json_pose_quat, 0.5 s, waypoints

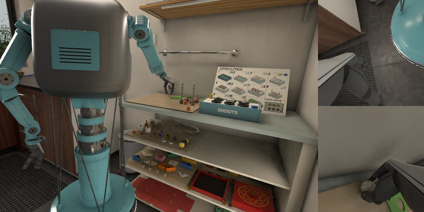R 590 -487 797, 0 0 -100, 4 -100 0, 15, tips 15 25 124, 15 68 126, 7 43 67. L 28 340 444, -54 17 -83, -84 -1 54, 96, tips 15 12 123, 21 -106 124, 4 -106 125. Base. Camera -840 -263 1007, 97 -9 -23, -9 -100 4
{"right": {"position": [0.590, -0.487, 0.797], "rotation": [0.002, -1.000, -0.020, -0.001], "gripper": 0.015, "thumb": [0.015, 0.025, 0.124], "index": [0.015, 0.068, 0.126], "middle": [0.007, 0.043, 0.067]}, "left": {"position": [0.028, 0.340, 0.444], "rotation": [0.142, 0.663, -0.689, -0.258], "gripper": 0.096, "thumb": [0.015, 0.012, 0.123], "index": [0.021, -0.106, 0.124], "middle": [0.004, -0.106, 0.125]}, "base": [0.000, 0.000, 0.000]}

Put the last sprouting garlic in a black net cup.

{"right": {"position": [0.555, -0.504, 0.858], "rotation": [0.003, -0.997, -0.071, 0.001], "gripper": 0.001, "thumb": [0.015, 0.031, 0.124], "index": [0.016, 0.063, 0.125], "middle": [0.007, 0.043, 0.066]}}
